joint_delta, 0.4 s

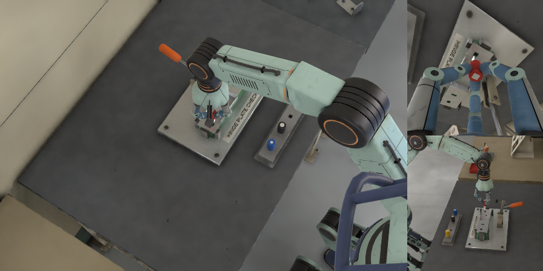R joints -1 25 77 0 67 -3, 547 10 128, 0 0 -100, 100 8 0, 16, tips 0 -15 145, 14 8 146, -14 8 146. Torso joints 158. Base. Camera 157 486 1314, 28 -31 -91, -80 -59 -4

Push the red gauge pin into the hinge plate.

R500502503502493499485t500517490i479487486m521488486 B500500500
